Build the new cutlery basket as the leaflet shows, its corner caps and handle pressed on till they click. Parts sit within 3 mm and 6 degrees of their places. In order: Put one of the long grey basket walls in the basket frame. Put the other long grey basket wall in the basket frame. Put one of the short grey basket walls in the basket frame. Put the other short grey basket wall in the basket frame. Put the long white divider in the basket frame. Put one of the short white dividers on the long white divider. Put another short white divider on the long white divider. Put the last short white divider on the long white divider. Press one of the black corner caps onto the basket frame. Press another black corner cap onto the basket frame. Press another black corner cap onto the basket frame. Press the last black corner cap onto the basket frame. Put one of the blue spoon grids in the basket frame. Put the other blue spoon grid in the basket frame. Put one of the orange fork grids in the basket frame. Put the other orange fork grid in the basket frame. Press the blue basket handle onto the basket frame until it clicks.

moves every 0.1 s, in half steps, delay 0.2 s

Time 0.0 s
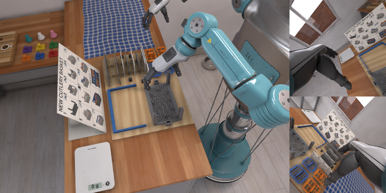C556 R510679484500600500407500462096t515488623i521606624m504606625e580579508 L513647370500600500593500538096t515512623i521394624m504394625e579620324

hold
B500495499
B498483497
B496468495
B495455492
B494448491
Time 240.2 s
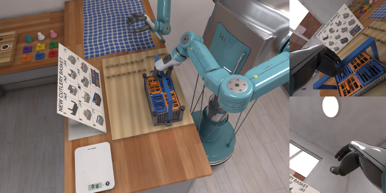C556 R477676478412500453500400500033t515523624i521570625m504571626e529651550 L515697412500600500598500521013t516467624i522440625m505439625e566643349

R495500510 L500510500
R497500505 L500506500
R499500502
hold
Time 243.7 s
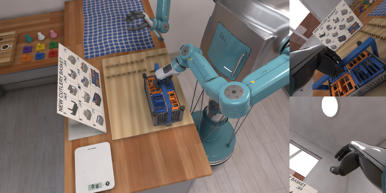C556 R476676480412500453500400500033t515523624i521570625m504571626e530650551 L515710412496600502598503521011t517467624i525441625m504440624e568650349

hold
L502512499
L501504498
L501502498
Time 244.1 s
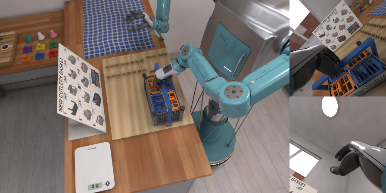C556 R476676481412500453500400500033t515523624i521570625m504571626e530650551 L515710412497600502598503521012t515466624i520440625m504440625e568650349

hold
hold
L500500500500500500500
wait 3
Lt502480492i500513495m501507497
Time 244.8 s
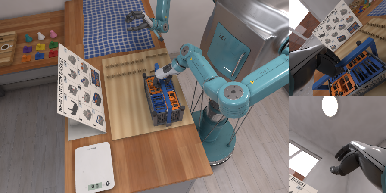C556 R475676480412500453500400500033t515523624i521570625m504571626e530650551 L515709412497600502598502521012t515467624i520440625m504439625e568650349

Lt500497499i500502499m500501499
Lt500501500i500499500m500499500
Lt500501500i500499500m500499500
Lt500502500i500499500m500498500
Lt500502500i500498500m500498500
Lt500508500i500493500m500493500
Li501492500
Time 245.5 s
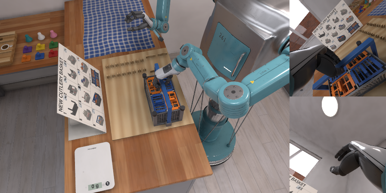C556 R475676480412500453500400500033t515523624i521570625m504571626e530650551 L515710412497600502598502521018t515470624i520437625m504437625e568650349

Li501495500m500495500
Li501498500
L500494500
L499482498
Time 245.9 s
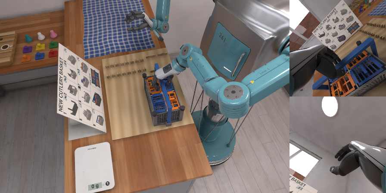C556 R475676480412500453500400500033t515523624i521570625m504571626e530650551 L515710412497600502598502521032t515477624i521430625m504430625e568650349

L501460496t500504500i500496500m500496500
L505434494t500505500i500495500m500495500
L508420483498500499500
L519420463e515446466
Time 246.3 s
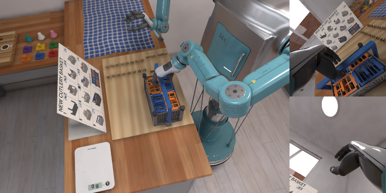C556 R475676480412500453500400500033t515523624i521570625m504571626e530650551 L515701411497600502598503521038t515480624i521427625m504427625e568646347

L530430444499500496500
L538450429
L540470422499500496500
L537486427
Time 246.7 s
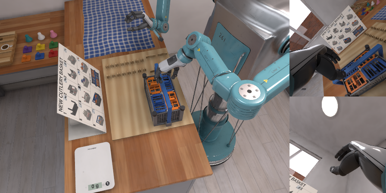C556 R475676480412500453500400500033t515523624i521570625m504571626e530650551 L521687401498600501598501521042t515482624i521425625m504425625e574637337

L532494439e553490452
L526498453
L517500466499500498500
L512500476
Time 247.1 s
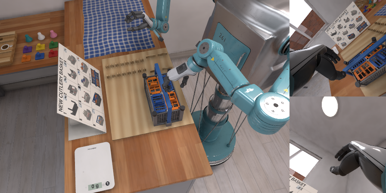C556 R475676480412500453500400500033t515523624i521570625m504571626e530650551 L528685387499600500598501521042t515482624i521425625m504425625e586635326

L508500483
L505500490
L503500495
hold
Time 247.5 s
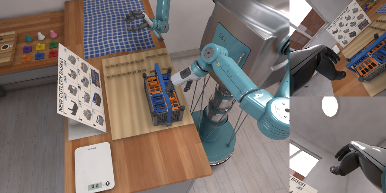C556 R475676480412500453500400500033t515523624i521570625m504571626e530650551 L530685384500600500598500520042t515482624i521425625m504425625e589635323

hold
hold
hold
hold
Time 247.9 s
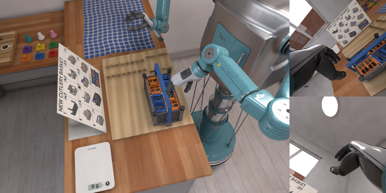C556 R475676480412500453500400500033t515523624i521570625m504571626e530650551 L530685383500600500598500521042t515482624i521425625m504425625e590635323

hold
hold
hold
hold
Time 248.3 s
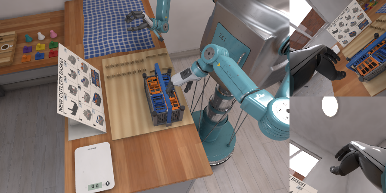C556 R475676480412500453500400500033t515523624i521570625m504571626e530650551 L530685383500600500598500521042t515482624i521425625m504425625e590635323

done
